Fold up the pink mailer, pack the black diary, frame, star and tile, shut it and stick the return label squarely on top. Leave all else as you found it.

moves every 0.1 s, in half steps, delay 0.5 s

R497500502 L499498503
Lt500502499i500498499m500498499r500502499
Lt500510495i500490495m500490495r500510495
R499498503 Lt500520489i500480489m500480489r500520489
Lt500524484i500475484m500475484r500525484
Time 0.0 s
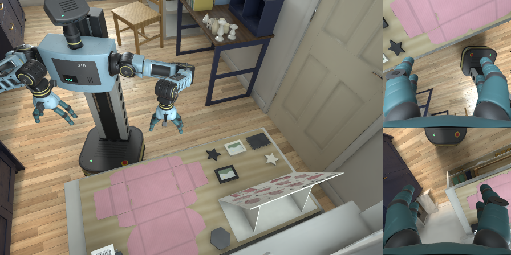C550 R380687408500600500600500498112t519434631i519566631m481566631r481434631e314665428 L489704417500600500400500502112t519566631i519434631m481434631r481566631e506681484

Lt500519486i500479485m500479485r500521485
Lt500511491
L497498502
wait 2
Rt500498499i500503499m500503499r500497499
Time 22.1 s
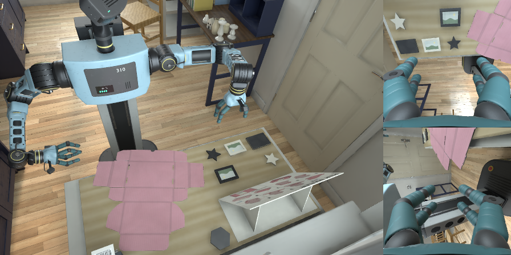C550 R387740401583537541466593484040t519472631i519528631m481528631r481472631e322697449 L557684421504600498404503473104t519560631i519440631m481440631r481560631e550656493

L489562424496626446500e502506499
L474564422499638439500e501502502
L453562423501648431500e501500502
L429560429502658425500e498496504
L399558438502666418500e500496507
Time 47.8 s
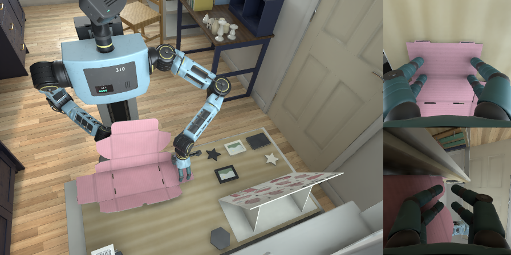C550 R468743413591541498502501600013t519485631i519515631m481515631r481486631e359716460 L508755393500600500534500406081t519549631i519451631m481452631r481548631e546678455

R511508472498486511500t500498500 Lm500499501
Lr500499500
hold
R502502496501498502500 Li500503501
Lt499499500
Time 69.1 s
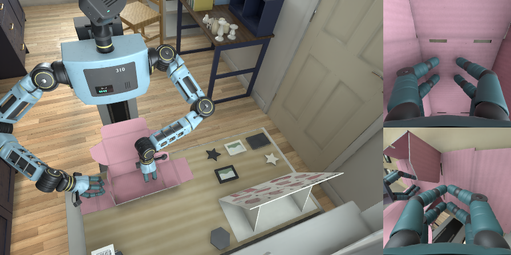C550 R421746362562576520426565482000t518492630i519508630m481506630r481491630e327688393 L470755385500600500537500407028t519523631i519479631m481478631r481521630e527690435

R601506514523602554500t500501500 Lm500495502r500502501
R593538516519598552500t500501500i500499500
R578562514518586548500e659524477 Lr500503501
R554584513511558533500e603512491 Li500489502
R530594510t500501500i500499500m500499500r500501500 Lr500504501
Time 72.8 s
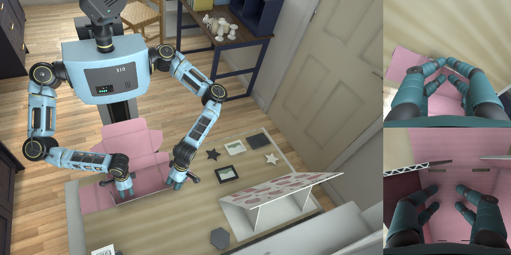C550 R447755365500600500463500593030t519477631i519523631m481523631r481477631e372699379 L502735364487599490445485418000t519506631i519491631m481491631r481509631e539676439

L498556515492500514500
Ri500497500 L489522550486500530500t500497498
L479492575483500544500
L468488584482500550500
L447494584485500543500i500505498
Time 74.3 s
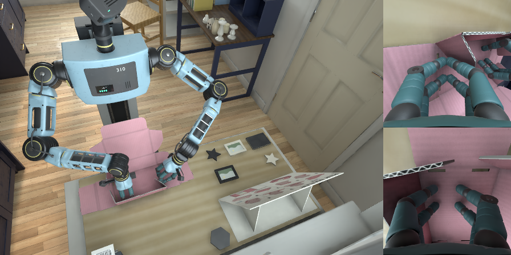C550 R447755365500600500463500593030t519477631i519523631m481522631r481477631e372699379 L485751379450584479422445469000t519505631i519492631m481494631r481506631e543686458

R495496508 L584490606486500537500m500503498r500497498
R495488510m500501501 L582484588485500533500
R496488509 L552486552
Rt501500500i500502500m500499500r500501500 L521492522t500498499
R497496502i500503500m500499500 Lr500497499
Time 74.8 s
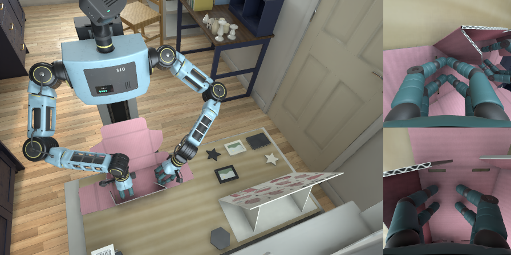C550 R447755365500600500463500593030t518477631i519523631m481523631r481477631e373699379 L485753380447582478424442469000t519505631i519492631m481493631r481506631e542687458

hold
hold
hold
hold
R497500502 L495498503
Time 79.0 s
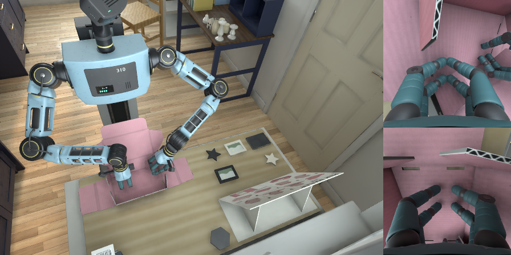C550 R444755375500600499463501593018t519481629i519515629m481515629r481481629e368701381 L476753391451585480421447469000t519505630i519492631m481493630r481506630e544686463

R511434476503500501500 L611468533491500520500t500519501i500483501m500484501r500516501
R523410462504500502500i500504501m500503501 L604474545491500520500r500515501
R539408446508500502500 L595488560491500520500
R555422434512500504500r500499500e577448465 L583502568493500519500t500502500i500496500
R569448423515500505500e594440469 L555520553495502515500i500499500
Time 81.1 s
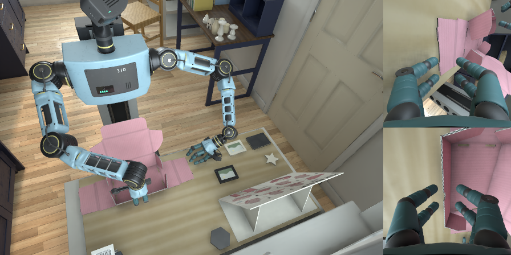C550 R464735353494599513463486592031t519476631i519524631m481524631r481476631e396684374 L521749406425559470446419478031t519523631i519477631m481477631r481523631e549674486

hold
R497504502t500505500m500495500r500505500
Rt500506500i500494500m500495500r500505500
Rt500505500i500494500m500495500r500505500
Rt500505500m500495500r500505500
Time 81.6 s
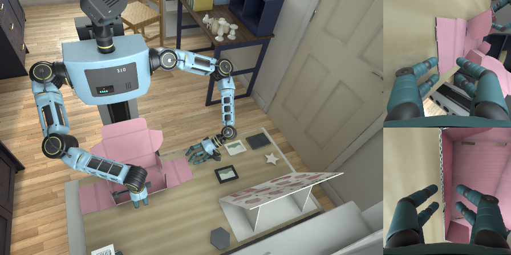C550 R464745354495599513463486592031t519476631i519524631m481524631r481476631e395687375 L520749406425559470446419478031t519523631i519477631m481477631r481523631e549674486

Rt500506500i500494500m500495500r500505500
Rt500505500i500494500m500495500r500505500
Rt500506500i500494500m500495500r500505500
Rt500506500i500494500m500495500r500505500
Rt500506500i500494500m500495500r500505500
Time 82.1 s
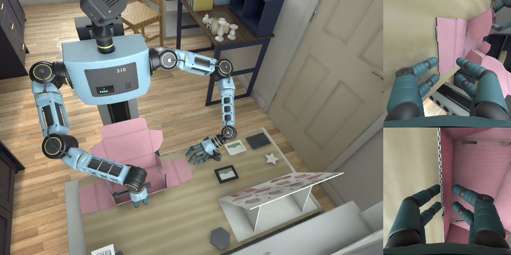C550 R463746354495599512462487592015t519484631i519516631m481517631r481483631e395688375 L520749406425559470446419478031t519523631i519477631m481477631r481523631e549674486

Rt500500499i500499500m500495500r500505500
Rt500503498i500497498m500498499r500501499
Rt500511495i500485493m500488494r500512494
Rt500519491i500474485m500477486r500523486
Rt500523487i500468478m500471480r500530480
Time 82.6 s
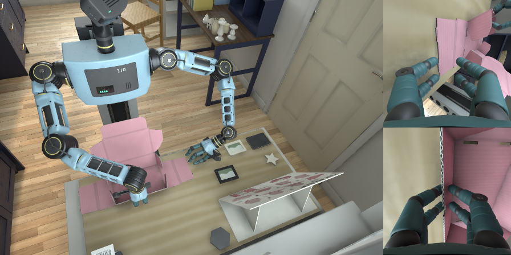C550 R463746354495599512462487592001t519491632i519509632m481510631r481490631e395688375 L520749406425559470446419478031t519523631i519477631m481477631r481523631e549674486

R496496500501500497500i500468479r500529481
R494492499503500493500t500521488m500472482r500528482
R492488498504500488500i500469480
R490486499506500484500
R490488499506500484500
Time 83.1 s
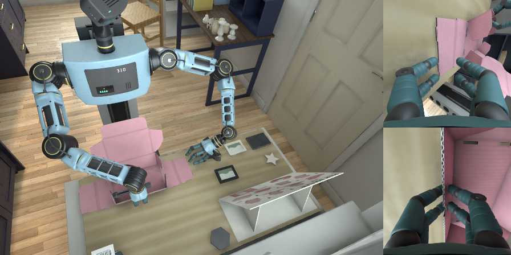C550 R463746354495599512462487592000t519494631i519507631m481507631r481493630e395688375 L520749406425559470446419478031t519523631i519477631m481477631r481523631e549674486

R492488498506500487500
R492492498504500491500 L486498497
L465498489
L445498481
L435498475
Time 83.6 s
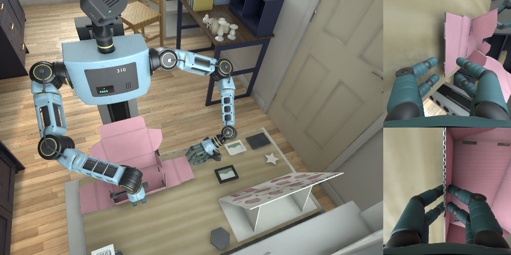C550 R462745354501599515462487591000t519494631i519507631m481506630r481493630e391688375 L520749406425559470446419478031t519523631i519477631m481477631r481523631e549674486

R499502503499500503500 L445498481t500495500i500505500m500505500r500495500
R502506503497500507500 L467502490
R506510506495500510500 L489504498i500505500m500505500r500495500
R508512505492500514500 L501506502t500495500i500505500m500505500r500495500
R508510505494500513500 L504506502t500495500i500505500m500505500r500495500
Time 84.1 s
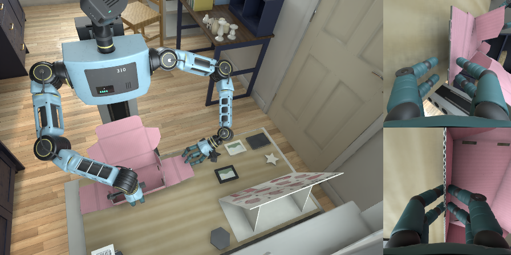C550 R462743353506598517461486591000t519494631i519507631m481506630r481493630e388689374 L514749404425559470446419478031t519523631i519477631m481477631r481523631e549675485

R504508502495500510500 L502506503t500498500i500504499m500504499r500496499
Rt500511495i500483492m500485493r500515493 L501504502t500494497i500512495m500513495r500488495
Rt500501500i500501500m500499500r500499500 Lt500489494i500520490m500521490r500480490
Rt500498500i500502500m500502500r500498500 Lt500490495i500517492m500518491r500483492
Rt500496500i500504500m500504500r500496500 Lt500492497i500513495m500513494r500487495
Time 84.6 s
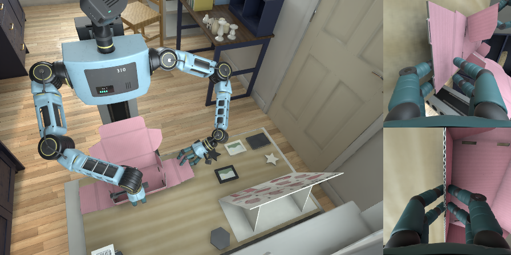C550 R463745354498599514462486591000t519494631i519507631m481506630r481493630e392688375 L509750402425559470446419478019t519517631i519482631m481482631r481518631e548677484

Rt500489499i500510499m500510499r500490499 Lt500498501i500505499m500506498r500493498
Rt500484499i500514499m500516500r500485500 Lt500498500i500506498
Rt500489499i500510499m500511500r500490500 Li500505498r500494498
Rt500495500i500505500 Lt500500501i500502499m500504499r500497499
Rm500501500 Lt500502501i500499500m500501500r500499500
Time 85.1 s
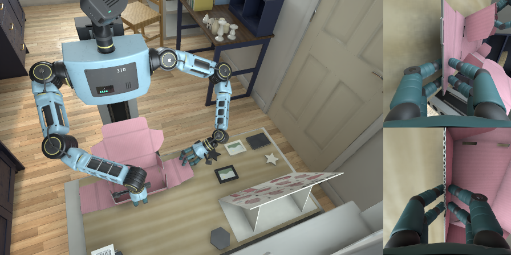C550 R463746354495599513462486592001t519492631i519509632m481508631r481491631e395688375 L510751402425558470446419478000t519509627i519493627m481493628r481508628e548678484

R498500501 Lt500503501i500498500m500499500r500501500
R501492497t500495500i500506500m500506500r500494500 Lt500503501i500497501m500498500r500502501
R504476488 Lt500503501i500497501m500498500r500503501
R504456481t500488500i500512500m500512500r500488500 Lt500503501i500496502m500495501r500506502
R500438478t500483500i500517500m500517500r500483500 Lt500502501m500496502r500505502
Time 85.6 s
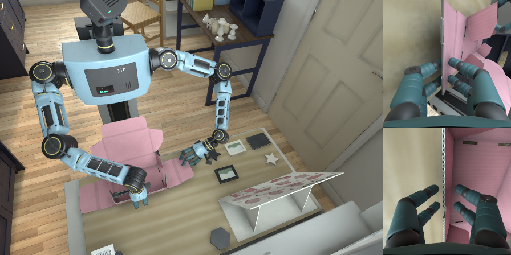C550 R463746354495599513462486592027t519478630i519521631m481521631r481479631e395688375 L510751402425558470446419478001t519509629i519492628m481492629r481508629e548677484

R485434488500482500500
R461438506502450496500 Lm500499501r500501501
R440452524503418493500
R427468537504396491500
R420480542506384491500
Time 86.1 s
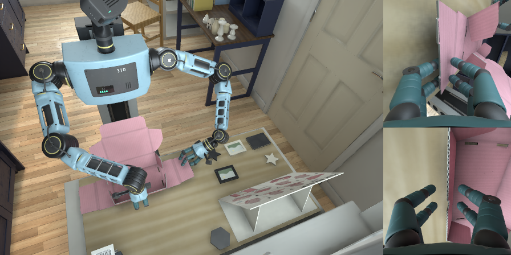C550 R464742352495599513462486592042t519470631i519529631m481529631r481471631e396686375 L510751402425559470446419478010t519513630i519488630m481488630r481512630e548677484

R416488544506378491500e414484484
R415492545507378493500 Li500500501
R414496543507378493500
R421498540507390493500
R437498531506410494500
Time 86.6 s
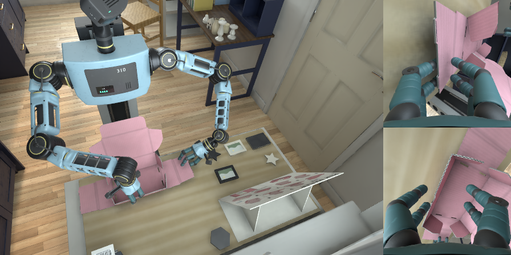C550 R456731353494599511429488570066t519458631i519541631m481541631r481459631e386682370 L510751402425558470446419478012t519514631i519486631m481486631r481514631e548677484

R457498522505440497500 Li500500499
R477500512503468498500
hold
hold
hold
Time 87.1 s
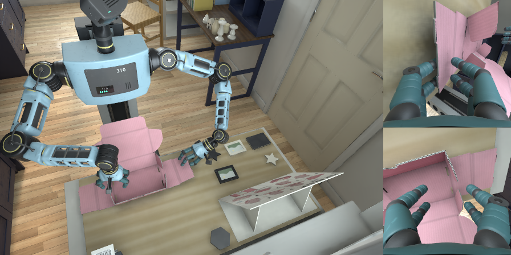C550 R437729363492599507402493481067t519458631i519541631m481541631r481458631e367680368 L510751402425558470446419478013t519514631i519486632m481486631r481514631e548678484

hold
hold
hold
L498496501
hold
hold
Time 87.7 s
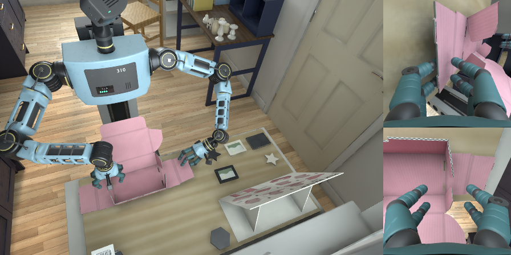C550 R433729364492599507408495462067t519458631i519541631m481541631r481458631e362679369 L510751402425559470446419478013t519514631i519486631m481486631r481514631e548678484

hold
R495520503497502499500t500506500i500495500m500495500r500506500
R495546503494502499500
R493576504494504499500i500495500m500495500
R495590503t500505500i500495500m500495500r500505500
R495580503496502498500t500502500i500497500m500497500r500503500
R497558502t500507500i500489499m500489499r500511499
R497532502t500503500i500495500m500496500r500504500
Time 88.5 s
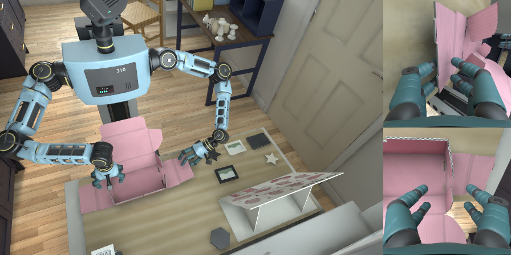C550 R433731365492599507407495462063t519461631i519540631m481540631r481460631e362679369 L510750402425559470446419478013t519514631i519486631m481486631r481514631e548677484

Rt500509499i500487498m500488498r500512498
R498504501t500498500i500503500m500503500r500497500
R498500501500500500500t500504501i500496501m500496501r500504501
Rt500504501i500497501m500497501r500503501
Rt500505501i500496501m500496501r500504501
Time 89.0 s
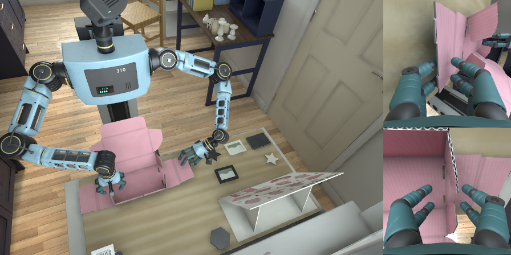C550 R433747365493600504407495464047t519468631i519531631m481532631r481469631e361685371 L510750402425559470446419478013t519514631i519486631m481486631r481514631e548677484

Rt500506500i500495500m500495500r500505500
Rt500506500i500494500m500495500r500505500
Rt500506500i500494500m500495500r500505500
Rt500506500i500494500m500495500r500505500
R498500501t500506500i500494500m500495500r500505500
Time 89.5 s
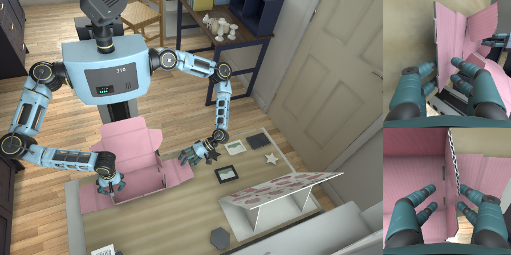C550 R433748365493600504407495464038t519473631i519527631m481527631r481473631e361685372 L510750402425559470446419478013t519514631i519486631m481486631r481514631e548677484

Rt500506500i500494500m500495500r500505500
Rt500506500i500494500m500495500r500505500
Rt500506500i500494500m500495500r500505500
Rt500506500i500494500m500495500r500505500
Rt500506500i500494500m500495500r500505500
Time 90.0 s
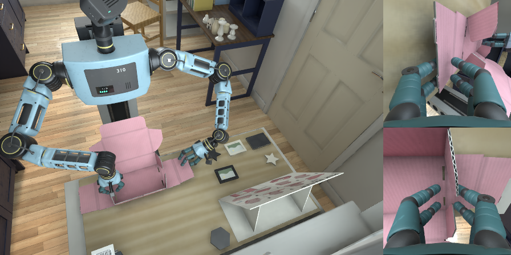C550 R433748365493600504407495464021t519481632i519519631m481521631r481480631e361685372 L510750402425559470446419478013t519514631i519485631m481486631r481514631e548677484

Rt500506500i500494500m500495500r500505500
R498500501t500502499i500498499m500495500r500505500 L499498498t500506500i500494500m500494500r500506500
R498506501497500499500i500499499m500495500r500505500 L501496490t500509500i500491500m500491500r500509500
R498514501496500498500m500494500r500505500 L502494480i500492500
R498520501493500497500t500504499i500494498m500496499r500503499 L502492473500502500500
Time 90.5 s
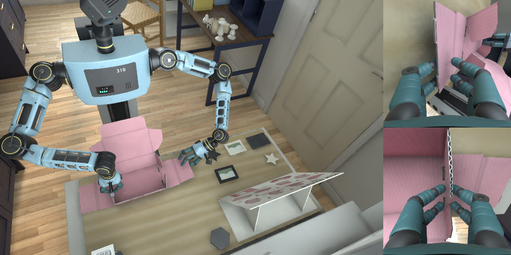C550 R433748365493600504407495464003t519491632i519510632m481514631r481488631e361685372 L510750402425559470446419478013t519514631i519485631m481486631r481514631e548677484

R498524501493500497500t500509497i500485494m500488494r500511495 L503492467e499510472
R498526501493500497500t500514493i500477488m500480488r500518489 L503492467500502500500
R498528501493500497500t500515492i500475487m500478487r500521488 L504492469499502498500
R497530502i500475486 L503494479
R497532502i500476487r500519489
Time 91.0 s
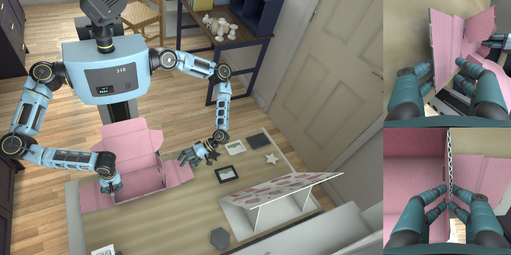C550 R433749365493600503407495464001t519493631i519510632m481509632r481493632e361686372 L510750400425558470446419478029t519522631i519478631m481478631r481521631e548678483

R498526501499500498500t501513494 Li500501500
hold
hold
hold
hold
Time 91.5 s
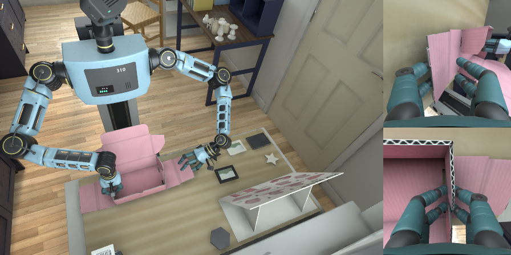C550 R433754365495600498407495464000t518496630i519509632m481508631r481495630e360687373 L511749394424559471445419480031t519523631i519476631m481476631r481523631e548680477

hold
L498500497
Li500501500
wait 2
Rt501516491i500471483m500474485r500523486 L498472489495502515500
Rt501524483i500461470m500463472r500534473 L495446482489502528500
Rt501527481i500458466m500461468r500537469 L485426481488502536500
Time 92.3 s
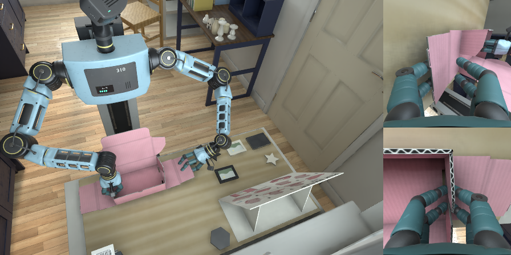C550 R433755365495600497407495465000t518496630i519509631m481508631r481495630e360688373 L512749394425559471445419480031t519523631i519477631m481476631r481523631e548681477

Ri500458465m500461467 L475422483488500536500t500503500i500498500m500497500r500504500
L462422484487500539500i500497500
L453426482484500541500t500503500i500497500
L445436481483500544500i500498500
L441446478483500544500
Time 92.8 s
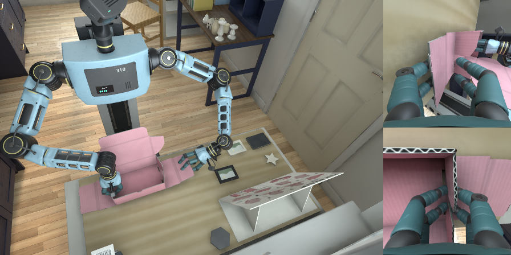C550 R433755365495600497407495465000t518497629i519509631m481508631r481495629e360688373 L511743392419550470453413483031t519523631i519477631m481476631r481523631e547681476

L433458476486500542500
L430468476488500536500m500501499
L441480478491500527500
L456488483493500519500r500495500
L470502490495500515500t500494499i500510498m500510498r500490498
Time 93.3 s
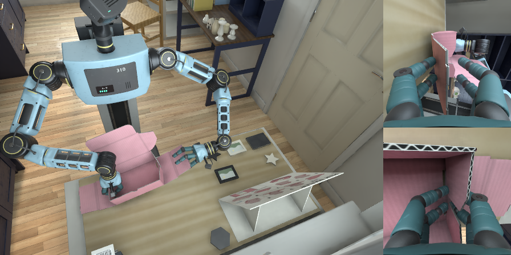C550 R433755365496600497407495465000t518498629i519509631m481508631r481496629e360688373 L502727388408521466480402493038t519527631i519473631m481473631r481527631e546683476

L482514495495500515500
L485522495495500515500
L491528496496500512500
L492538498496500509500m500501500
L494546499
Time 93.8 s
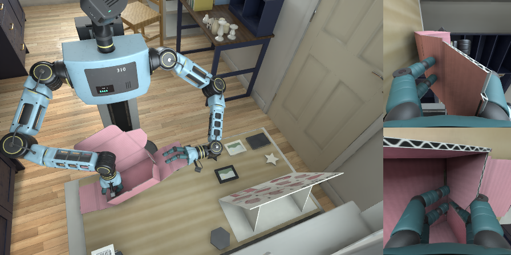C550 R433755365496600497407496465000t518498628i519510632m481509631r481497628e360688373 L491721384406498465502400501039t519527631i519472631m481473630r481525631e542691473

L494544499504500488500
L493538497511500469500t500496499i500504499m500504500r500496499e516476499
L492532498516500454500t500495499i500505499m500505500r500495499
L492528498517500449500t500495499i500506499m500507499r500494498
L489522498518500450500t500495499i500507499m500507499r500492498
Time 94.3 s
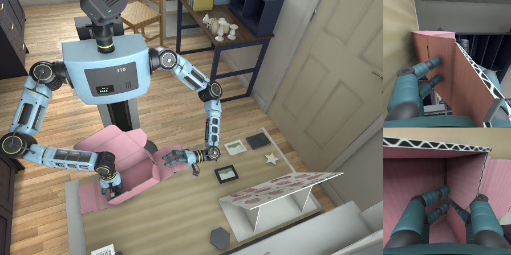C550 R433755365497600498407497465000t518498628i519510632m481509631r481497628e359688373 L490725383407489465510401504024t519521630i519481629m481482629r481517630e538697470

L487514494518500453500t500495499i500507498m500507498r500491497
L485508495516500454500t500494499i500508498m500508498r500490497
L485508495516500454500t500494499i500509497m500509497r500490497
L482510495518500453500i500510496m500510496r500490496
L482514495517500456500t500498500i500507498m500507498r500493498
